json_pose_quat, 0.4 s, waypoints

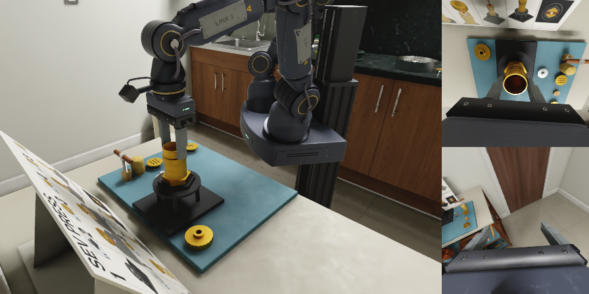R 288 -262 1081, 78 27 -57, 26 -96 -10, 110. L 439 463 951, 0 0 -100, 56 -83 0, 49. Base. Camera 413 1025 1248, -12 -87 -47, -99 14 0
{"right": {"position": [0.288, -0.262, 1.081], "rotation": [0.104, -0.881, -0.093, -0.451], "gripper": 0.110}, "left": {"position": [0.439, 0.463, 0.951], "rotation": [0.001, -0.956, -0.294, 0.000], "gripper": 0.049}, "base": [0.000, 0.000, 0.000]}

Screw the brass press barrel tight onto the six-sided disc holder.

{"right": {"rotation": [0.105, -0.881, -0.093, -0.452]}, "left": {"position": [0.439, 0.463, 0.950], "rotation": [0.001, -0.957, -0.290, 0.001], "gripper": 0.061}}
